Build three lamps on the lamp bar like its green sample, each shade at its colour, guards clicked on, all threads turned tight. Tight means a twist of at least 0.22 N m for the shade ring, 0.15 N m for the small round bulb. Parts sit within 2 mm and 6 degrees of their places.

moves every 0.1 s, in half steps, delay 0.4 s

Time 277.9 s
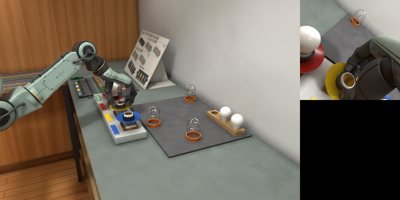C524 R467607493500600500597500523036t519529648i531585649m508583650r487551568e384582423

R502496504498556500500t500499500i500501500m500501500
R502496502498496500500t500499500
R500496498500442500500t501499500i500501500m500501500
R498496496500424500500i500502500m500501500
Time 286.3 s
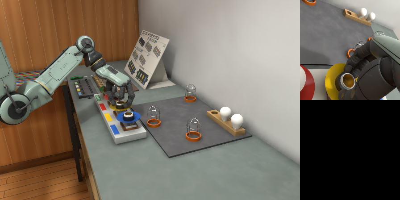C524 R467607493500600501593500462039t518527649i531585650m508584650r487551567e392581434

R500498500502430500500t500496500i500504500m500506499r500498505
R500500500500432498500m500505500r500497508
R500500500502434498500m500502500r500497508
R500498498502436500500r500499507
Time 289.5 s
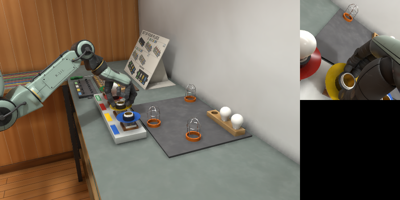C524 R467607493500600501599500516037t519528648i531584650m508584649r487551568e385582424

Rr500499500
R500498502498502502500t501500500i500501500m500501500
R500500500t501500500i500501500m500501500
Rt501497500i500504500m500504500
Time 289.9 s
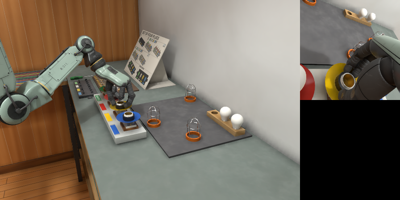C524 R467607493501600501591500459039t518527649i531585650m508584650r486551568e392581434

Rt500496500
Rr500500501
R500500500500490500500t500499500r500499506
R500498498500458500500r500499508
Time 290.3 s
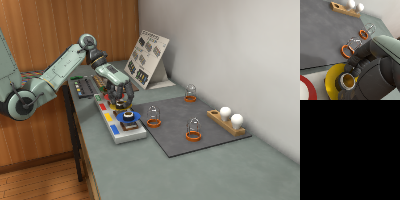C524 R467607493500600500591500458041t519526649i531586650m508586650r487550567e393581435

R500498498500430500500r500500508
R498498498502422500500r500499506
R498498498502426500500r500499504
R500500498502430498500
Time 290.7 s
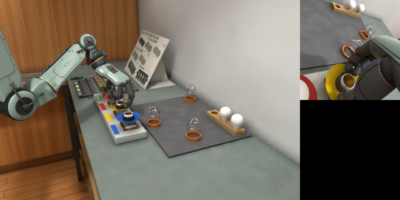C524 R467607493500600500594500465048t519523649i531589650m508589650r487549571e391581432

R500500500502434498500r500500501
R500498500502436500500r500500501
R500498498502436500500
R502500498502436498500
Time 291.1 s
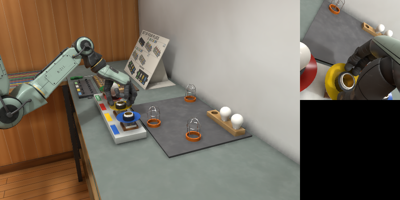C524 R467607493499600499598501520047t519523649i531589650m508589650r487548579e384582423

R502500500500436498500
R502500500500436500500
R500500500500434502500
R500500498500430502500
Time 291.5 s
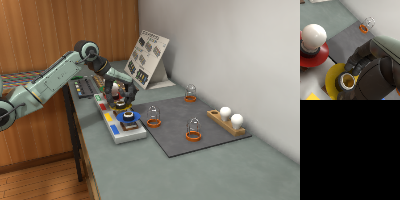C524 R467607493500600500576500564047t519523649i531589650m508589650r487548580e383582422

R502500498500428502500t500504500i500495500m500497500
R502502500500428502500t500505500i500494500m500495500
R502502500500440502500t500505500i500494500
R502502500500458502500t500501500i500498500m501500500
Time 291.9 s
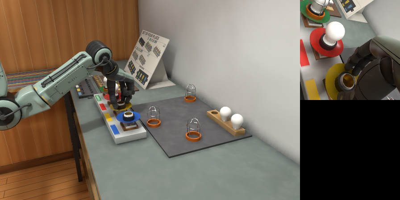C524 R467607493500600500536500593047t519523649i531589650m508589650r487548580e391581426

R500500500500484500500t500504499i500497499m500500499r500500499
R498502498500510500500t501509498i499495498m500497499r500500496
R498502498500536502500t501512497i499493498m500495498
R498500500500562502500m500496499r500500496
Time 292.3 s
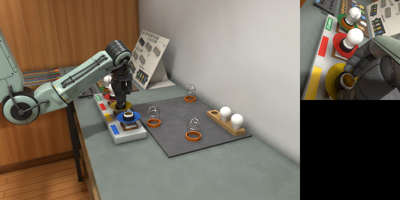C524 R467607493500600500485500599040t519526649i531585651m508585650r487548580e403580431

R498500502498576500500t502511498i499492499m500495499r500500497
R498500502500576498500r500500497
R498500500500570498500r500500497
R498500500500568500500t503512498m500496499r500501497
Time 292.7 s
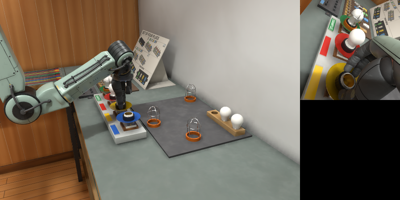C524 R467607492499600500510500600037t519528648i531584650m508584649r487548576e397581428

R500500500500566500500
R498500500500564498500r500501497
R498500502500562498500
R498500502500562500500
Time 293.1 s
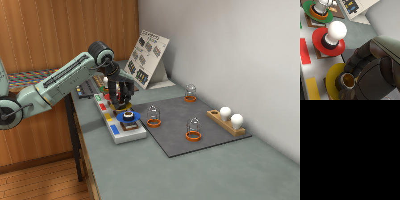C524 R467607492500600500555500584037t518528648i531584650m508584649r487548572e385582423

R500500502500564500500r500501498
R500500502500564500500
R498500502498566500500
R500500502498570500500r500501500
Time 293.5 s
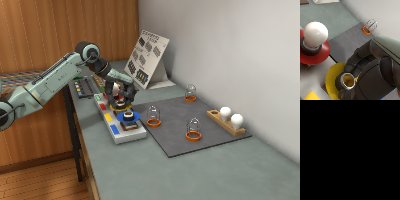C524 R467607492500600500590500544037t519528648i531584650m508584649r487550569e383582421

R500500502500572500500t501506499i500496499m500498499
R500498504500574500500t500501500i500499500m500499500r500499500
R500496502498546502500t500499500i500501500m500501500r500499500
R500496502498484502500
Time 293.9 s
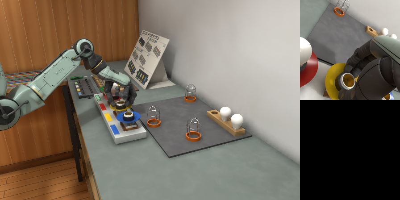C524 R467607493500600500600500501037t519528648i531584650m508584649r487551567e387582427

R500496500498436500500t501500500i500501500m500501500
R498496496500424500500t501499500i500501500m500501500
R498498498502428500500t500497500i500504500m500504500
R500500500502430500500
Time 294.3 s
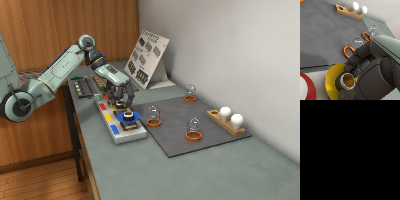C524 R467607493500600500595500470040t519526649i531585650m508585649r487550568e391581432

R502500500500432498500i500503500m500502500r500500501
R502500500500434498500r500499506
R500500498502436500500t500499500r500498507
R500500498502438500500m500501500r500498508
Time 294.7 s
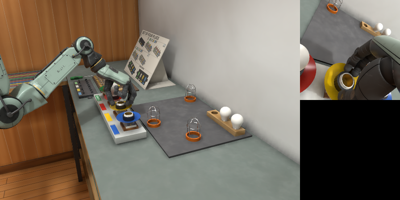C524 R467607493499600500598501518044t519525648i531588650m508588649r487550568e385582423

R500500500502438500500r500499506
R500500500502436500500r500500504
R502500500500434500500t501502500i500497499m500499500r500501503
R502500500500432500500t501505500i500494499m500496500
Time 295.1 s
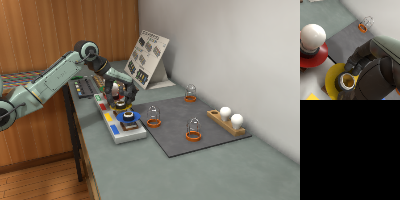C524 R467607493500600500578500563047t519523648i531590650m508589649r487549574e383582422

R502502498500434502500i500494500r500500501
R502504498500450502500t500504500m500496500
R500506500500468502500t500499500i500501500m500500501
Rt500503499i499498499m500499500r500500499
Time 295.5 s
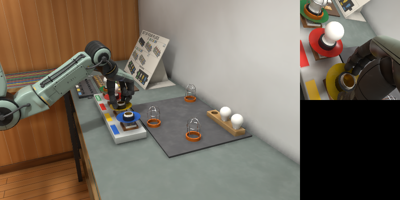C524 R467607493501600500538500592046t519524648i531588650m508589649r487548579e391581426

R500500500500496500500t500508498i499496499m500497499r500500496
R500500500t501512498i499494499m500495498
Rr500500496
R500500500500502500500t501513498i499492499m499494499r500500497
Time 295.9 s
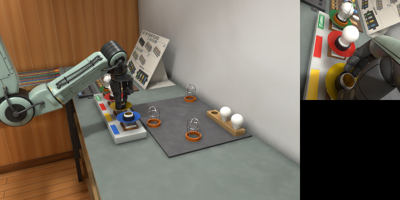C524 R467607493500600500506500600040t520527649i531586650m508586650r487548580e397581429

R500500500500512500500t501514497m499493498r500500497
R500500500500526500500t501512498i499493499m500495499r500500497
R500502500500546500500r500501497
R498502500500562500500r500501497
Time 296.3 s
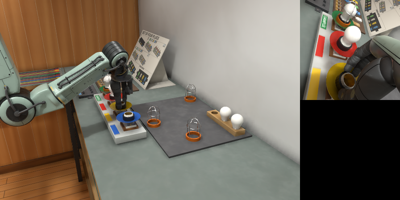C524 R467608492500600501506499600036t520529648i531585650m508585649r487548575e397581428

R498502500500568500500t501513497i499493498m500495498r500501497
R500502500500568500500t502516496i499491498m500493498r500501497
R500502500500562500500t502518496i499490498m499492498
R500500500500554498500r500502499
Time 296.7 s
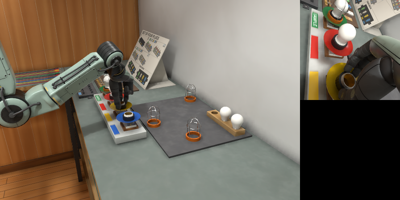C524 R467608493500600500531500595036t519529648i531584650m508584649r487549571e390581425

R500502502500550498500
R500502502500550500500r500501499
R500500500500550500500
R502502500498550500500t505518496
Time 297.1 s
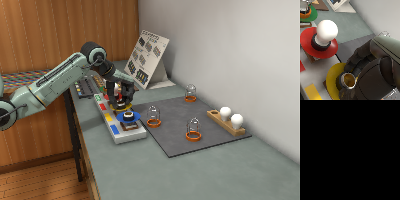C524 R467608493500600500575500566035t519529648i531584650m508584649r487551568e383582422

R500502500498550500500
R500500500500552500500
R502502500500552500500t509518496
R502502498498550502500
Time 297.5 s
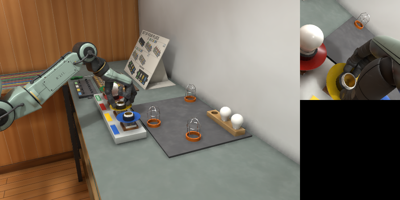C524 R467608493500600500594500533035t516529648i532583650m508584649r487552567e383582422

R500500500500538502500
R500500504500526500500t512518496
R500500504498520500500t514518496i497490497m500494498
R500500504500518500500
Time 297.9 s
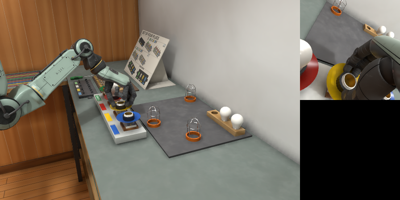C524 R467608492500600500600500496034t513530648i532583650m507583649r487552567e387582426

R500500500500498500500t516518496
hold
Rt517518496
hold
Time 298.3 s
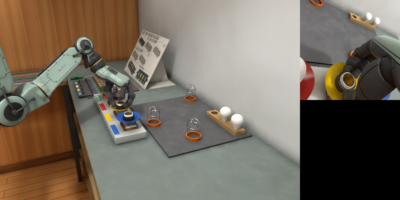C524 R467608492501600500598499482033t512530647i532583650m507582649r487552567e389581429

hold
R502498502t513515497i497491498m500496499
R502496502t505506499i499496499m500499499
R500494504t500499500i500501500m500501500
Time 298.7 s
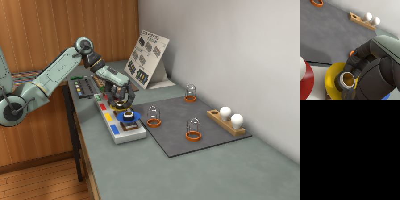C524 R467608492501600500599499485034t514530648i532584650m507582649r487552567e388581428

R500494504
Rt501499500i500501500m500501500
R500498500m500501500
Rt501498500i500503500m500503500
Rt502494500i500505500m500506500r500499503
Rt504494501i499504500r500497507
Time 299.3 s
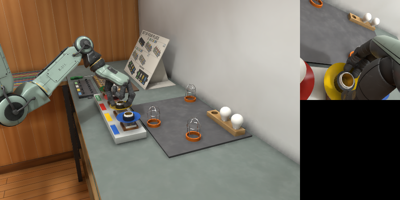C524 R467607492501600500599499484038t513528648i532586650m507583649r487552567e388581429

Ri499501500r500497508
R502494500t503498501i499500500m501502501r500498508
R506478498t502497500i500502500m501503501r500500506
R520464495500500502500
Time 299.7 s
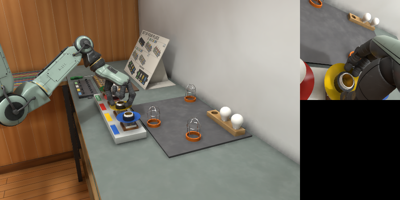C524 R467607492501600500599499484047t516523648i532590650m508589649r487550570e388581429

R553462491500502502500i500502500m500502500
R587468490r500500501
R609478485500502500500
R621486484
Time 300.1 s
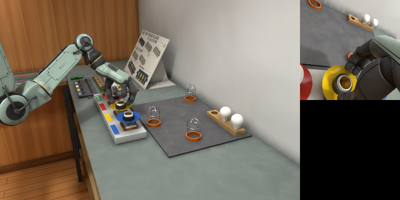C524 R470601492500600500599500484054t519519649i531592650m508592650r487549579e390581431

R625488482500504498500
R623488482
R623490482500504498500
R625490482
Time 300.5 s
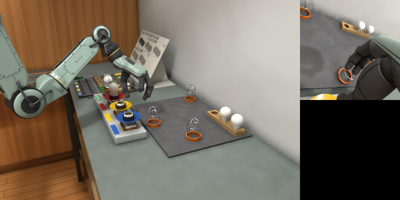C524 R494597488499600500598501482054t519519648i531592650m508593650r487548580e403578439

R625488484500502496500
R625488484500504496500
R625488484
R621490484500502498500
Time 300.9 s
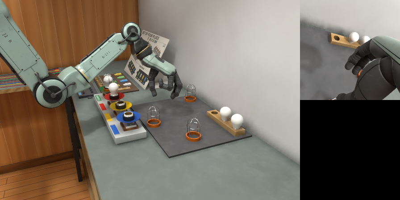C524 R522595484498600500598502480054t519519648i531592650m508593650r487548580e422572445

R611496485500504496500
R603500485
R587510488
R573522491
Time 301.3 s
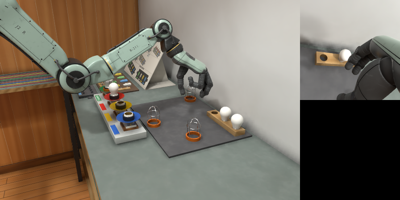C524 R549592480498600500597502478054t519519648i531592650m508593650r487548580e441560449

R559532494500502498500
R540538497
R520542499
R506530502
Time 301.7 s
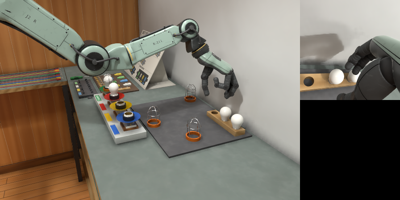C524 R567596477499600500597501476054t519519648i531592650m508593650r487548580e456547450

R500510502
hold
hold
R500514504
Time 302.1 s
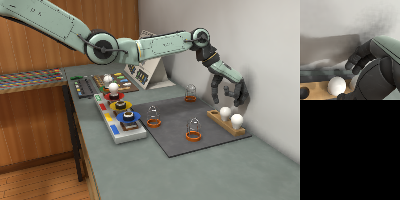C524 R571602477499600500597501476054t519519648i531592650m508593650r487548580e461541451

R500526506
R500534504
R500534502t500502500i500498500m500498500
R498532500t500506500i500495500m500495500
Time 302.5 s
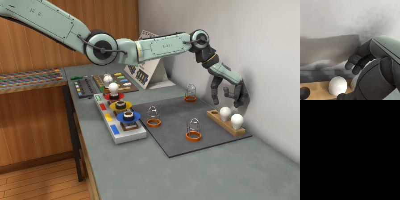C524 R571603477500600500597500476054t519519648i531592650m508593650r487548580e460541451

R498528500t500509500i500491500m500491500
R500520500t500511500i500490500m500490500
R500510500t500510500i500489500m500489500
R500504500t500499500i500499500m500499500
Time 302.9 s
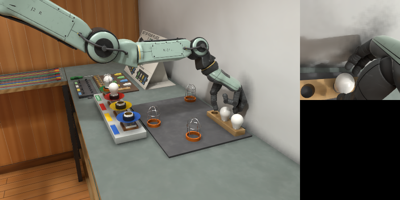C524 R571611478499600500597501476048t519522649i531589650m508589650r487548580e461540451

Rt501504499i499500499m500499499r500500499
Rt502509498i499499499m500498498r500500496
R500504500t501511498i499497499
Rt501511498i499494499m500494498r500500496
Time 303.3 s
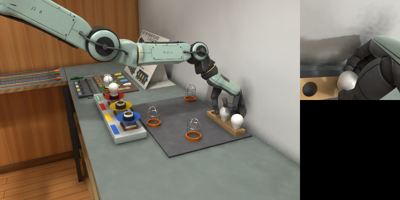C524 R571613478500600500597500476039t519525649i531583650m508583651r487548580e462539451

Rr500500497
R500496500r500500497
R500486500r500500497
R500470500500498500500t500509498i500495499r500501497
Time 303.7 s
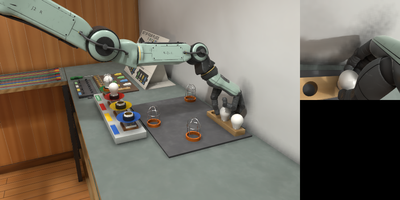C524 R571614478500600500597500476036t520528648i531584650m508584650r487549576e462539451

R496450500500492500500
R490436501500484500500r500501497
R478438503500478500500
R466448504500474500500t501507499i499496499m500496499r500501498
